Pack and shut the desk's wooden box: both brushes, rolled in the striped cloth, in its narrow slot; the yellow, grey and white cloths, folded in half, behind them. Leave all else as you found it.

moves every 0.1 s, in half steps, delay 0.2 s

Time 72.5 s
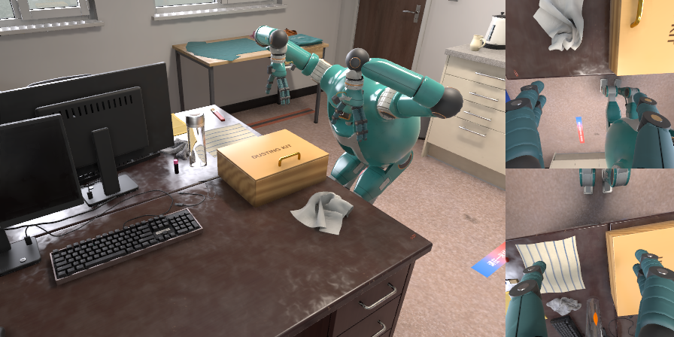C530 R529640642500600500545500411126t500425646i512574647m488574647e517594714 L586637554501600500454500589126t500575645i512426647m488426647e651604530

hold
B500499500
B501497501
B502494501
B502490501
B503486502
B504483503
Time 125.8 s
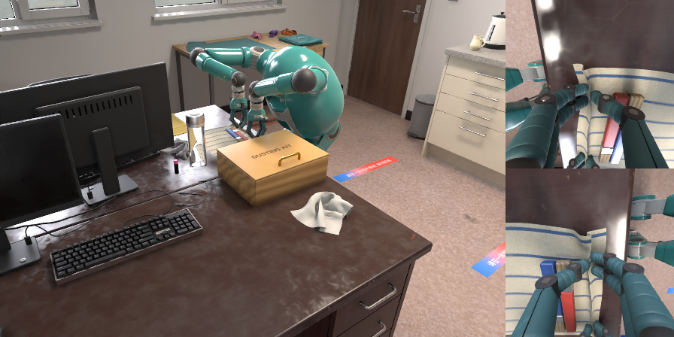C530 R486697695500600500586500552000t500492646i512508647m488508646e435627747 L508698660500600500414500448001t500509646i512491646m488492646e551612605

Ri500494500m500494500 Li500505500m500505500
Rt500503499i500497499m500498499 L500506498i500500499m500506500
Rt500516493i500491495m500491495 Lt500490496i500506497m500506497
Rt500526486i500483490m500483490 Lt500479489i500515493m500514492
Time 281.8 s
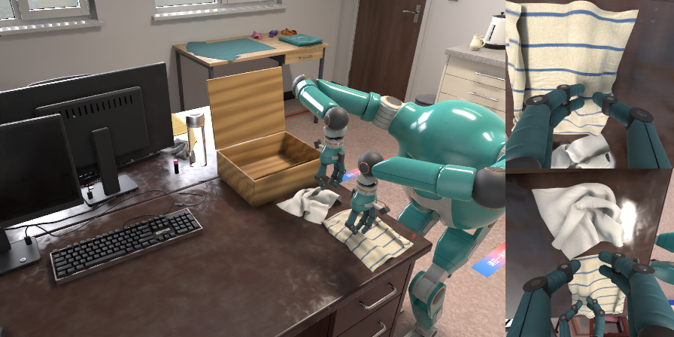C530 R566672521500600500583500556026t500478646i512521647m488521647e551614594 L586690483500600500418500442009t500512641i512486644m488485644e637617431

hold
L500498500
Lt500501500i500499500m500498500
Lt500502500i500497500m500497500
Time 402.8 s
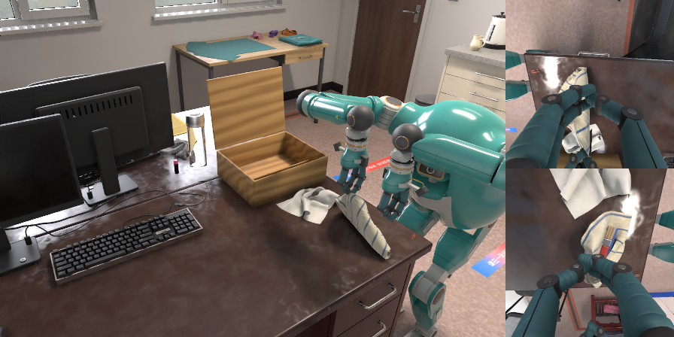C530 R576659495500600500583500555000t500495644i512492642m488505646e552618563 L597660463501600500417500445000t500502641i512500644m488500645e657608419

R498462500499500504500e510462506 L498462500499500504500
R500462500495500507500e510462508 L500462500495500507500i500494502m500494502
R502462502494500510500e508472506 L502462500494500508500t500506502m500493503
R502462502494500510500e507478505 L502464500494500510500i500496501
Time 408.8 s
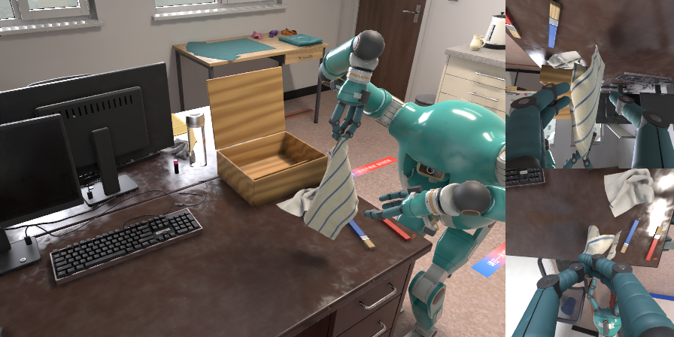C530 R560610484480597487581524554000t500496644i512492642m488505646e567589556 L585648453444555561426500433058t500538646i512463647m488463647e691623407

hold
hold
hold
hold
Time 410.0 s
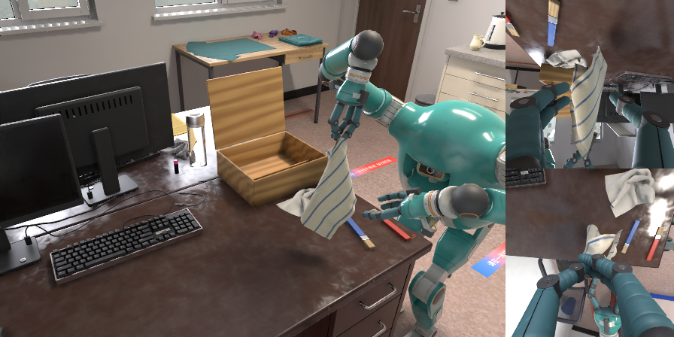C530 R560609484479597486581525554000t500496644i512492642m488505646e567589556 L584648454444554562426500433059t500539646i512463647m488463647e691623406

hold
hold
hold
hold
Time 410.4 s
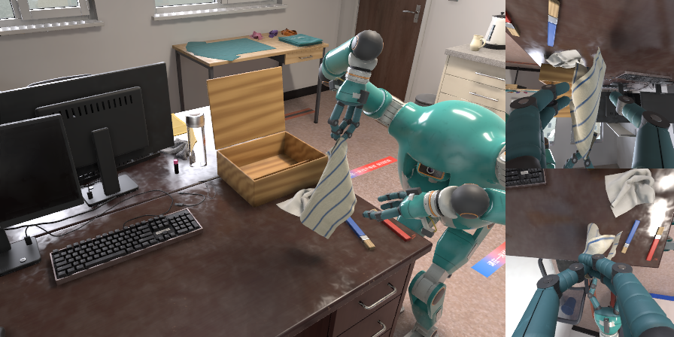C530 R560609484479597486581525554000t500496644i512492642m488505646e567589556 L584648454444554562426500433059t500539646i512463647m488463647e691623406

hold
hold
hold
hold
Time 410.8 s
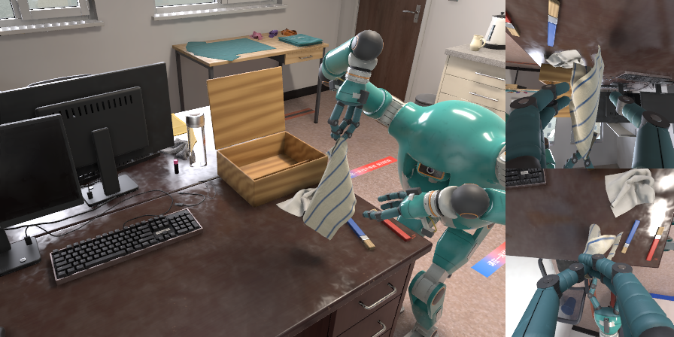C530 R560610484479597486581525554000t500496644i512492642m488505646e567589556 L584648454444554562426500433059t500539646i512463647m488463647e691623406

hold
hold
hold
hold
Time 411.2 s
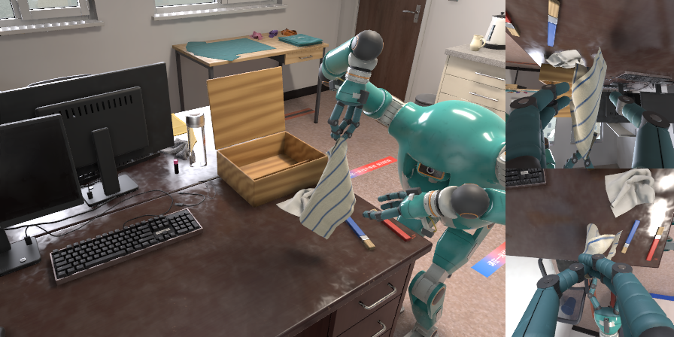C530 R560610484479597486581525554000t500496644i512492642m488505646e567589556 L584648454444554562426500433059t500539646i512463647m488463647e691623406

hold
hold
hold
hold
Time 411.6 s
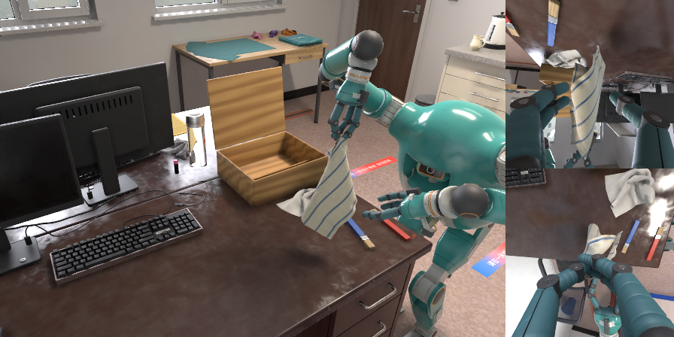C530 R560610484479597486581525554000t500496644i512492642m488505646e567589556 L584648454444554562426500433059t500539646i512463647m488463647e691623406

hold
hold
hold
hold
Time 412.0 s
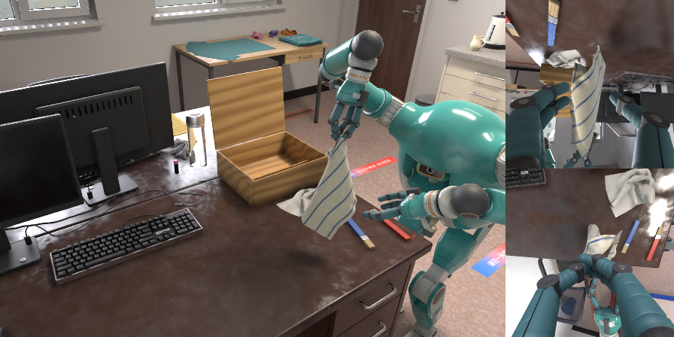C530 R560610484479597486581525554000t500496644i512492642m488505646e567589556 L584648454444554562426500433059t500539646i512463647m488463647e691623406

hold
hold
hold
hold
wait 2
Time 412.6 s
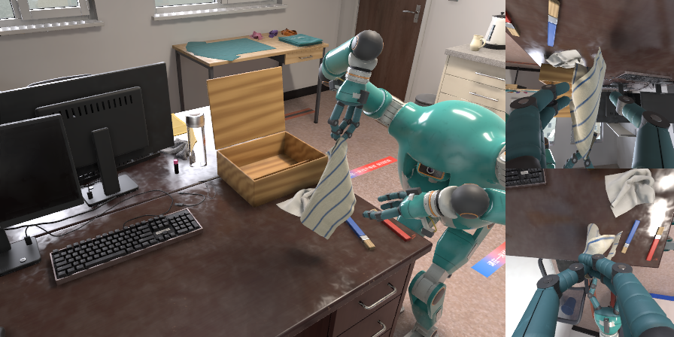C530 R560610484479597486581525554000t500496644i512492642m488505646e567589556 L584648454444554562426500433059t500539646i512463647m488463647e691623406

hold
hold
hold
R500500500500506498500 L500500502500498500500
R500500500498510498500 L502500502
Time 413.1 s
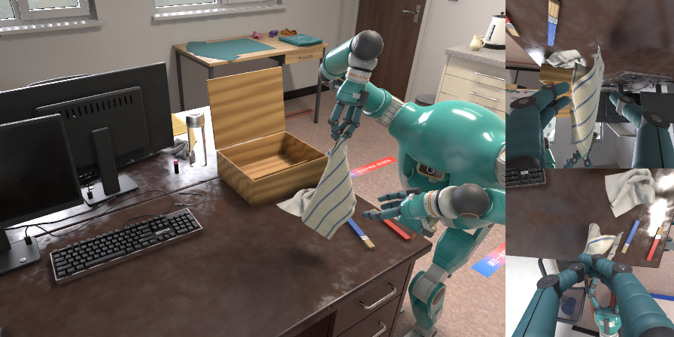C530 R560610484479597486581525554000t500496644i512492642m488505646e567589556 L584648454444554562426500433059t500539646i512463647m488463647e691623406

R500500500498514498500 L502500502500496500500
R500500500495520497500 L503498503502494502500
R500500500495524497500 L505498505502494502500
R500500500495528497500 L507498505500494502500t500499500i500501500m500501500
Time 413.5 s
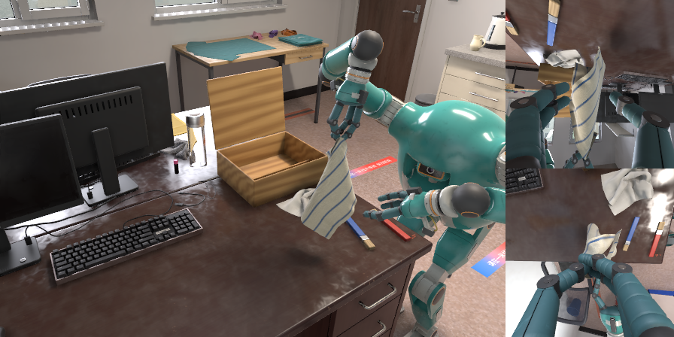C530 R560610484480597487585524546000t500496644i512492642m488505646e568589556 L585648454442554561427500431059t500539646i512463647m488463647e692623406

R500500500493528495500e503492505 L505498505500492502500
R500500500493528495500 L506498507502492502500
R500500502493530495500 L506498507500492502500
R500500500493530495500 L505498505500492502500t500499500i500501500m500501500
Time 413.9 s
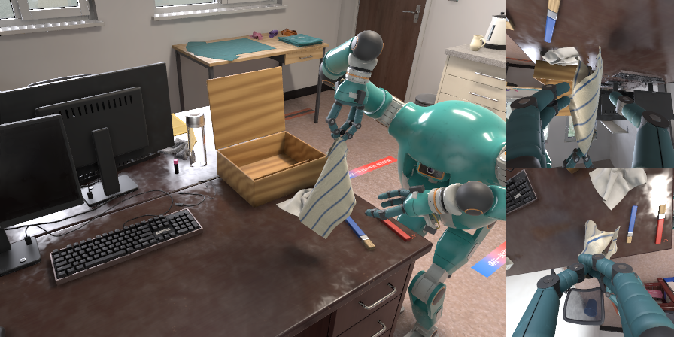C530 R560610484480597486594523526000t500496644i512492642m488505646e568588557 L586648455438553558431500427058t500538646i512463647m488463647e695622407

R500500500495530497500 L505498505502492502500
R500500500495528497500t500523485 L506498507502492502500
R500498500493528495500 L506498507501492504500
R500498500493530495500 L506498507501492504500t500499500i500501500m500501500
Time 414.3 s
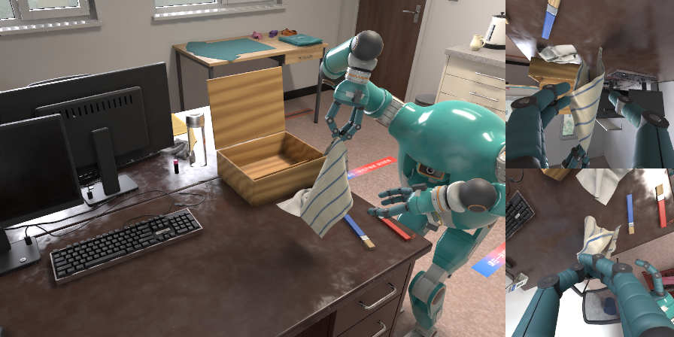C530 R560610484479597487598521503000t500496643i512493642m488505646e568588557 L587648457434551555436500423057t500537646i512464647m488464647e698621407

R500500500493530495500 L505498505500492502500
R500500500493528497500 L505498505500492500500
R498500500495528497500 L503498505502494502500
R500500500495530495500e505492503 L505498505502494502500t500499500i500501500m500501500
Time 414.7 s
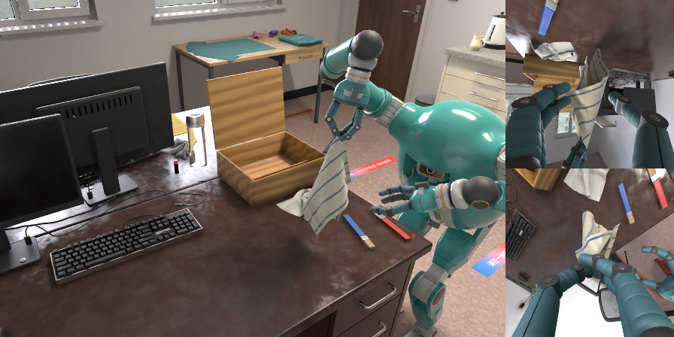C530 R560610484480597486596517480000t500497643i512493642m488504646e568588557 L588647458430550551441499419056t500537646i512464647m488464647e701620408

R502500500493530495500 L505500505500492502500
R500500500493528495500 L506498507500492502500
R498500500493528495500 L506498507502492502500t500499500i500501500m500501500
R498500500493530495500 L505498505502492502500
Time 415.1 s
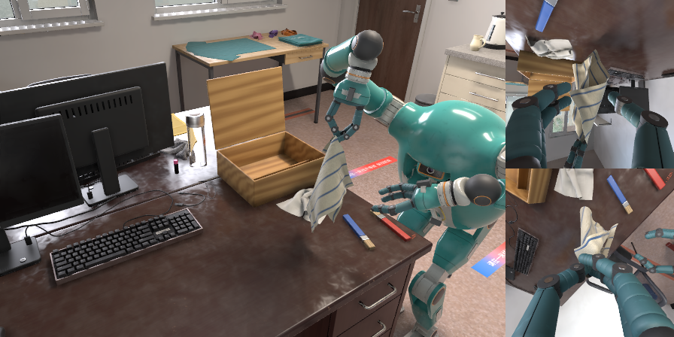C530 R560609484480597486590513458000t500497643i512493642m488504646e569586558 L589647459426548547446499416054t500536646i512465647m488465647e703618408

R500500500495530497500 L506498507500492502500m500501500
R500500500495528497500 L506498507500492502500t500499500
R500500500493528495500 L505498505500492502500i500501500m500501500
R500500500493530495500 L506498507502492502500
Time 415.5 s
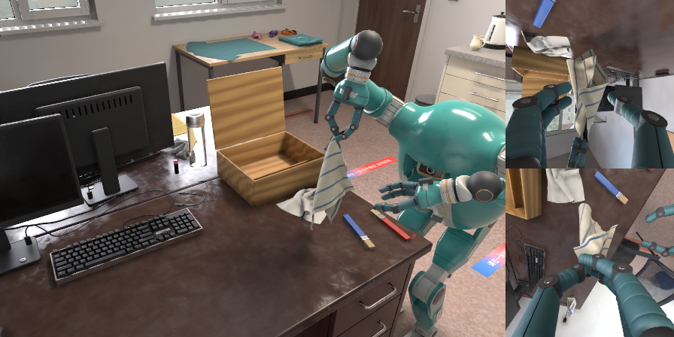C530 R560610484480597487579508439000t500497643i512493642m488504646e569586558 L590646460423547543451499413053t500536646i512466647m488466647e705617409

R500500500495530497500 L504498507502492502500t500499500i500501500m500501500
R502500500495528497500e505492503 L505500505500492502500t500498500i500501500
R500500500493528495500 L505500505500494502500t500499500m500501500
R500498500493530495500 L506498507500494502500t500498500i500501500m500501500
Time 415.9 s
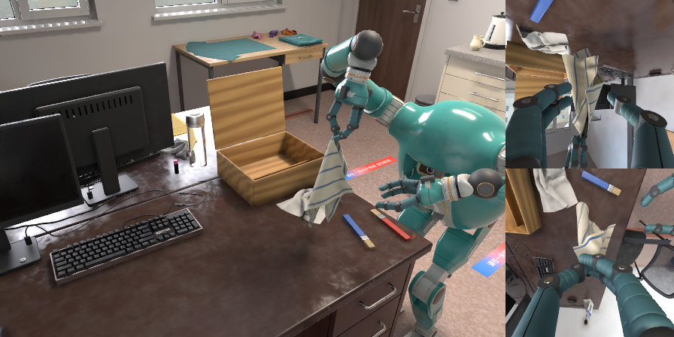C530 R560610484480597487563503423000t500497643i512493642m488504646e569586558 L591646461419545538457499410052t500535646i512466647m488466647e706616409

R500500500493530495500 L506498507502492502500t500499500
R500500500493528497500 L506498507502492502500t500498499i500501499m500502499
R500500500493528497500 L506498507500492502500t500500499i500501500m500501500
R500500500493530495500 L504498507500492502500i500501500m500501500
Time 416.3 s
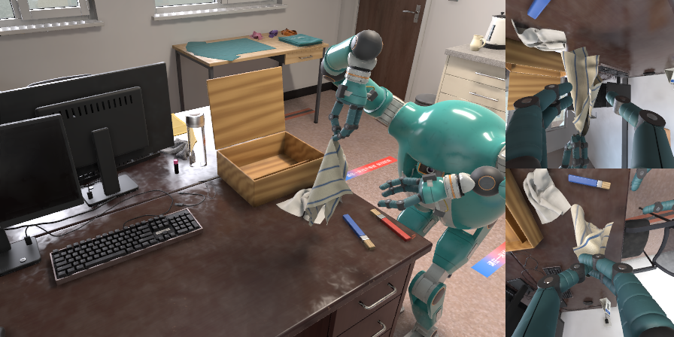C530 R560610484480597486544496410000t500497643i512493642m488504646e569585558 L592645463417544534462500407049t500533646i512467647m488467647e708616409

R500500500495530495500 L506500507502492502500
R500500500495528495500 L505500505502492502500
R500500500495524497500e505494505 L505498505500494502500t500500501
R500500500495522497500 L503498505500494502500i500501500m500501500
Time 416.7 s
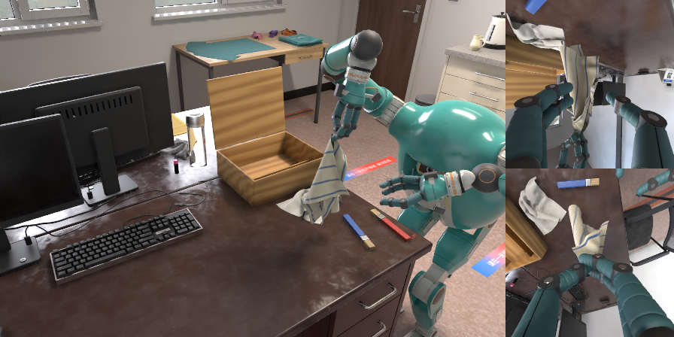C530 R560610484480597486523491403000t500497643i512493642m488504646e569585559 L593645464414542529468500405048t500533645i512468647m488468647e708616409

R500500500496516499500 Lt500496499i500504499m500504499e497512497
R500500500498510498500 L500500502500498500500t500499500i500501500m500501500e496524493
R500500500498506500500 L500500500
R500500500500502500500
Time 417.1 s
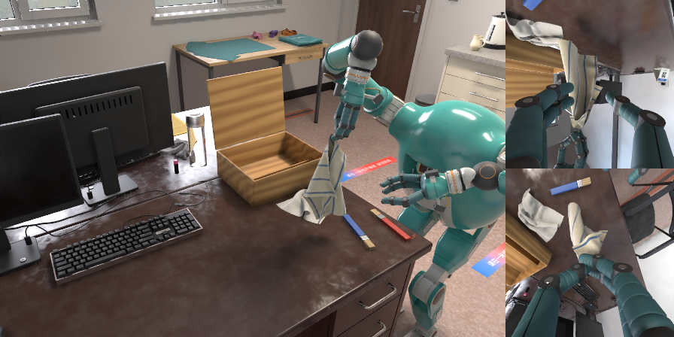C530 R560610484480597486509487401000t500497643i512493642m488504646e570584559 L594645465413541526471500404045t500531645i512470646m488470646e708617409

Lm500499500
hold
hold
hold
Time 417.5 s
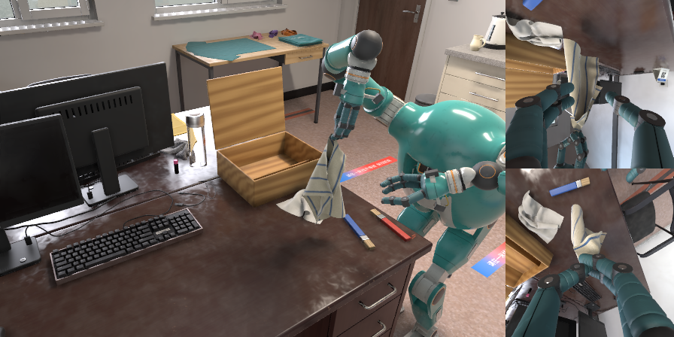C530 R560610484480597486507487401000t500497643i512493642m488504646e570584559 L594645465413541526471500404046t500532646i512469647m488469647e707619409

hold
hold
hold
hold
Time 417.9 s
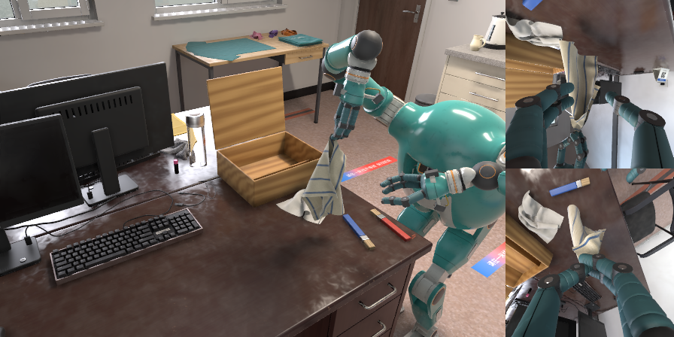C530 R560610484480597486507487401000t500497643i512493642m488504646e570584559 L594645465413541526472500404046t500532646i512469647m488469647e707619409

hold
hold
hold
hold
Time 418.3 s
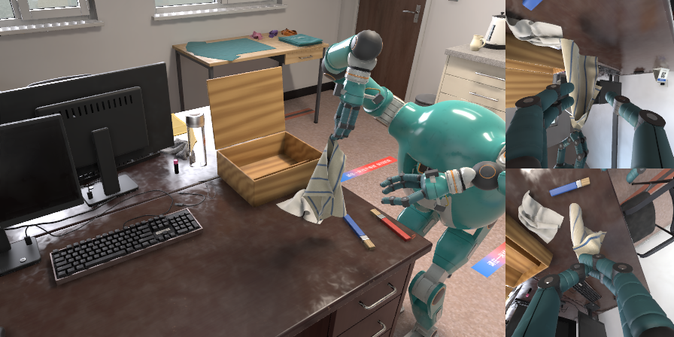C530 R560610484480597486507487401000t500497643i512493642m488504646e570584559 L594645465413541526472500404046t500532646i512469647m488469647e707619409

hold
hold
hold
hold
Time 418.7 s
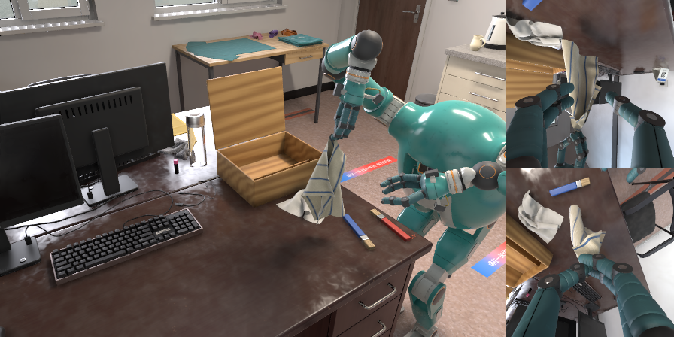C530 R560610484480597486507487401000t500497643i512493642m488504646e570584559 L594645465413541526472500404046t500532646i512469647m488469647e707619409

hold
hold
hold
hold
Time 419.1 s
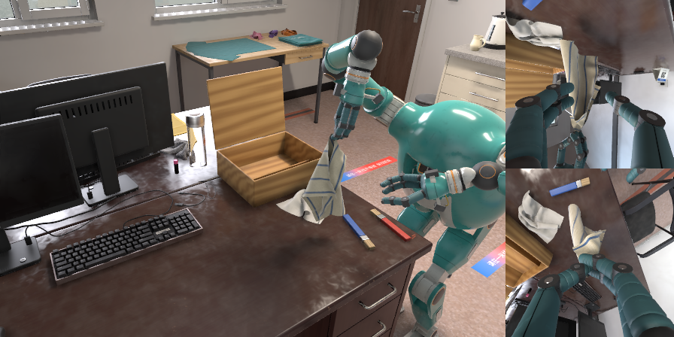C530 R560610484480597486507487401000t500497643i512493642m488504646e570584559 L594645465413541526472500404046t500532646i512469647m488469647e707619409

hold
hold
hold
hold
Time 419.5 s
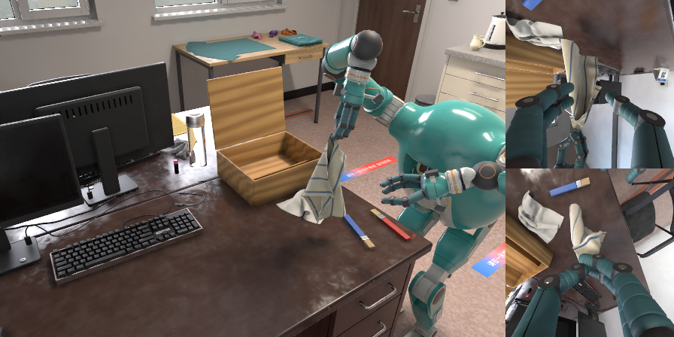C530 R560610484480597486507487401000t500497643i512493642m488504646e570584559 L594645465413541526472500404046t500532646i512469647m488469647e707619409

hold
hold
hold
hold
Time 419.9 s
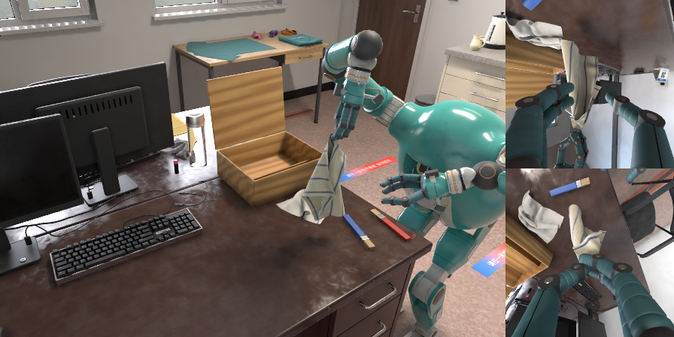C530 R560610484480597486507487401000t500497643i512493642m488504646e570584559 L594645465413541526472500404046t500532646i512469647m488469647e707619409

hold
L495496497500502500500
L488490492500506498500t500499500i500501500m500501500
L479484490499512496500
L473480488497518497500
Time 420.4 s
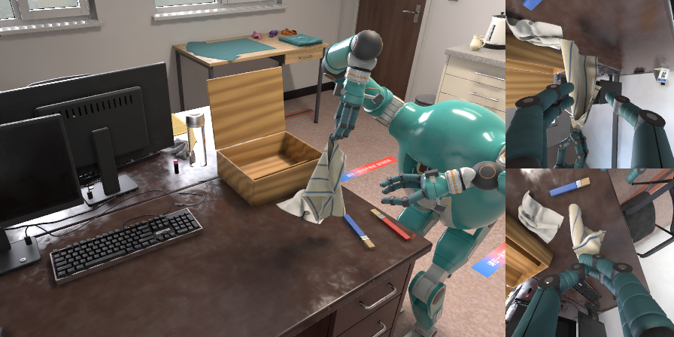C530 R560610484480597486507487401000t500497643i512493642m488504646e570584559 L593644465413541526471500404046t500532646i512469647m488469647e707619409

L466478485497522497500t500495499i500504499m500504499
L462478484497524495500t500498500i500502500m500503500
L460482487497524495500t500493499i500505499m500505499
L460486488497526495500t500499500i500501500m500501500
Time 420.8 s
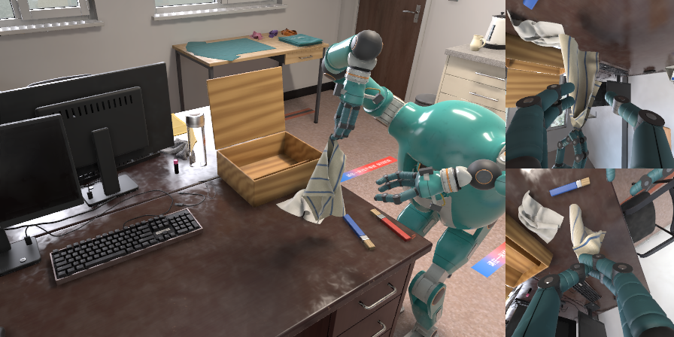C530 R560610484480597486507487401000t500497643i512493642m488504646e570584559 L588640462418544536459500409043t500531645i512471647m488470646e703619408

L461490490497526495500t500495499i500504499m500503499
L459494493497526497500t500501501i500499501m500499501
L459498493495526497500t500497500i500502500m500502500
L460498495495524495500t500501501i500500501m500501501
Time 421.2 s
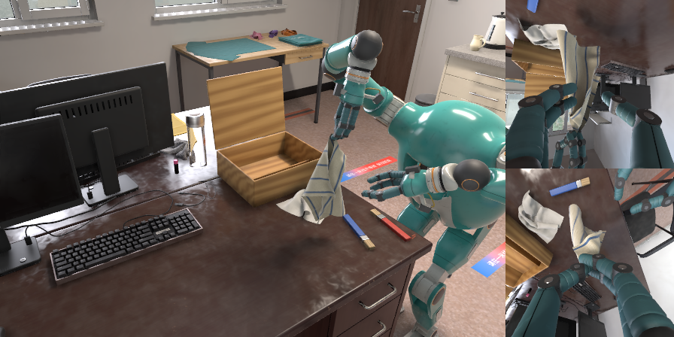C530 R560610484480597486507487401000t500497643i512493642m488504646e570584559 L579637460429549551442500418036t500526645i512474646m488474646e690623406

L461504499497524495500t500496499i500503499m500503499
L460510503497524497500t500501500i500499500m500499500
L463516506498522498500i500501500m500501500
L467516509498520498500t500501501i500499501m500499501
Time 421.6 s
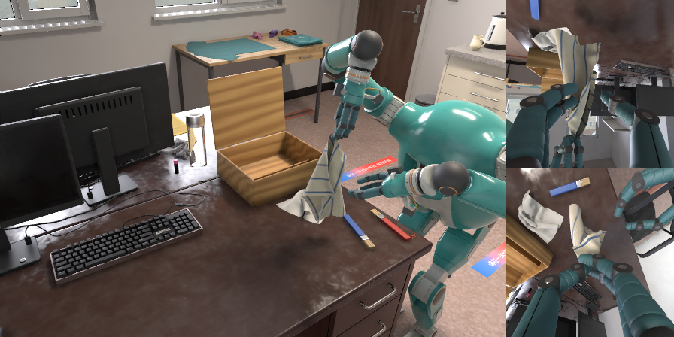C530 R560610484480597486507487401000t500497643i512493642m488504646e570584559 L571637459442552562427500431033t500525645i512475646m488475646e675628408

L477514507498514498500t500496500i500502500m500502500
L485510505498508500500t500499500i500500501m500500501
L493506504498504500500i500501500m500501500
Lt500502500
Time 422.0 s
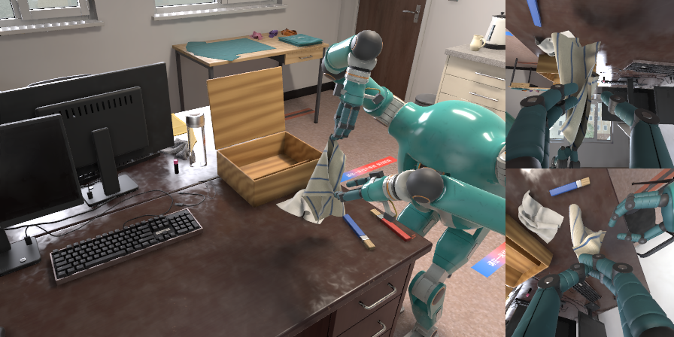C530 R559610484480597486507487401000t500497643i512493642m488504646e570584559 L564640461453554570418501443032t500524646i512475647m488475647e663631411

hold
hold
L498500500t500499500i500501500m500501500
L494502501t500499500
L490502502t500494499i500505499m500505499
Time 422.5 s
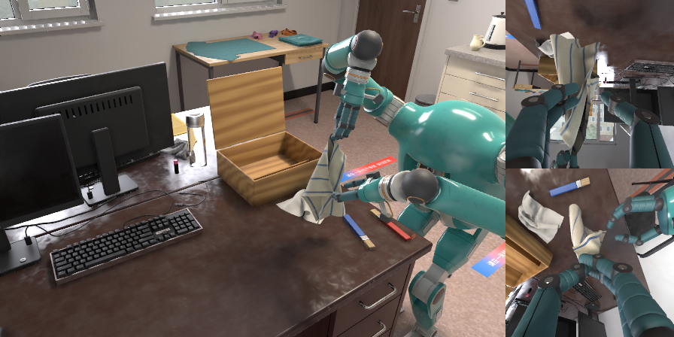C530 R560610484480597486507487401000t500497643i512493642m488504646e570584559 L563641461454555570417500445032t500525645i512476647m488476647e661631412

L489502505t500497500i500503500m500503500
L489504507t500495499i500504499m500504499
L487506507t500488496i500510497m500510497
L487506507t500499500i500501500m500501500
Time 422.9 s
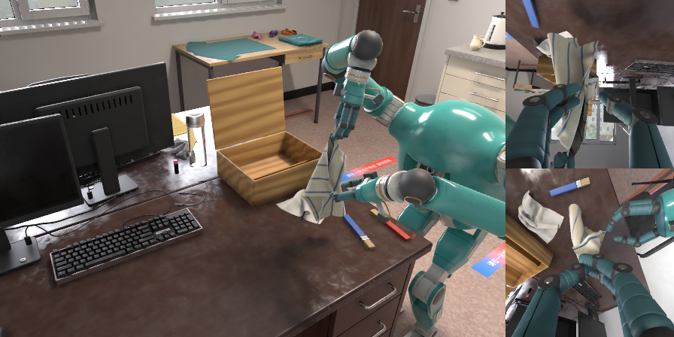C530 R560610484480597486507487401000t500497643i512493642m488504646e570584559 L561641462454555570417500445025t500521645i512479646m488479646e659631413

L488506509t500493498i500506499m500506499
L488508511t500504503i500498502m500498502
L488508511t500496500i500503500m500503500
L490508509t500504502i500498501m500498501
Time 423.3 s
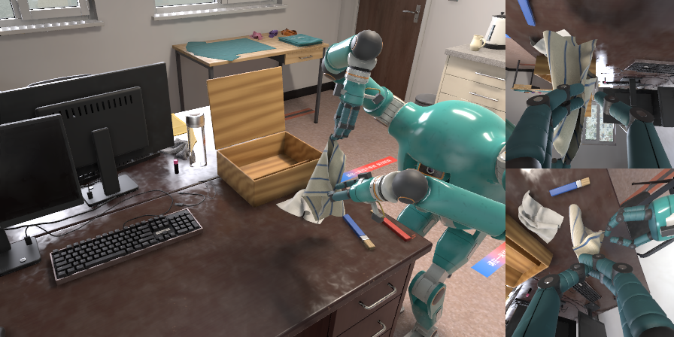C530 R560610484480597486507487401000t500497643i512493642m488504646e570584559 L559643464454554570417500445015t500515644i512484645m488484645e657632414

L490508509
L487508507
L487508505
L489506505
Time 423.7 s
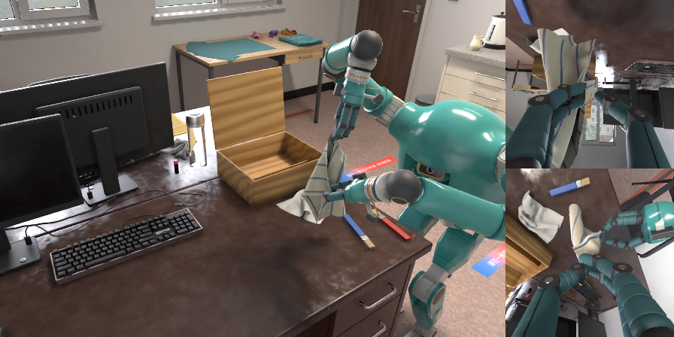C530 R560610484480597486507487401000t500497643i512493642m488504646e570584559 L556645466454555570417500445016t500516645i512484646m488484646e654633415

L489506505
L493504504
L494504501
hold
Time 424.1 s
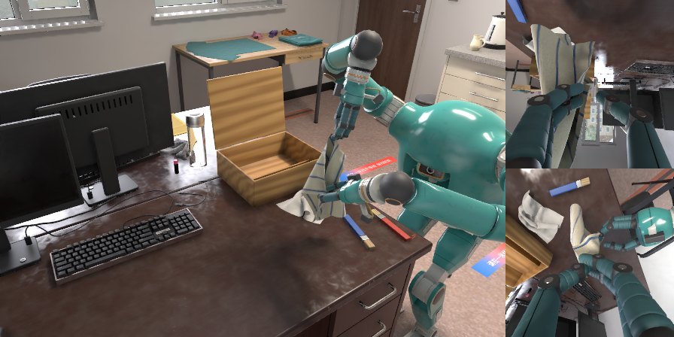C530 R560610484480597486507487401000t500497643i512493642m488504646e570584559 L553646467454554570417500445018t500518646i512483646m488483646e652634416

hold
hold
hold
hold
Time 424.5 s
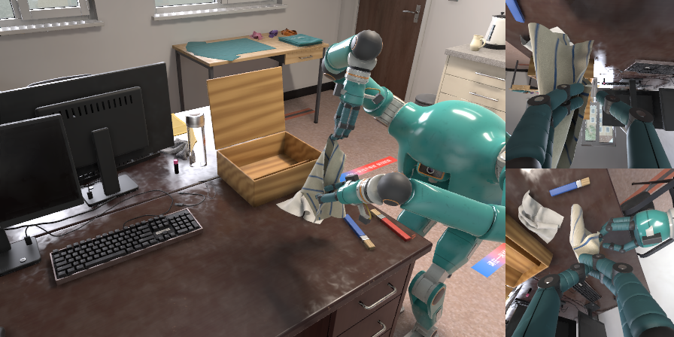C530 R560610484480597486507487401000t500497643i512493642m488504646e570584559 L553647467454554570417500445018t500518646i512483646m488483646e651634417

hold
hold
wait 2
L503500503t500496500i500503500m500503500
L508502506t500495500i500504500m500504500
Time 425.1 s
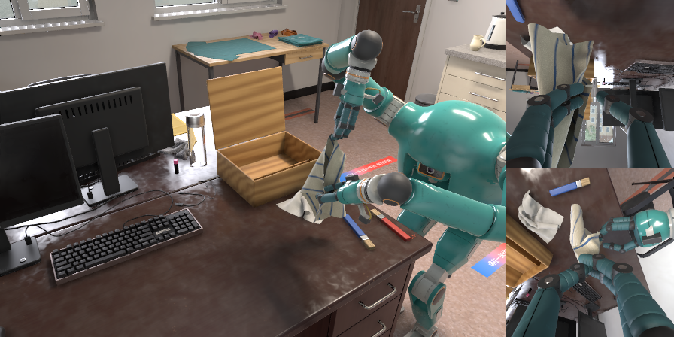C530 R560610484480597486507487401000t500497643i512493642m488504646e570584559 L553647467454554570417500445018t500518646i512483646m488483646e651634417

L505502505t500495500i500504500m500504500
Lt500495500i500504500m500504500
Lt500495500i500504500m500504500
Lt500495500i500504500m500504500
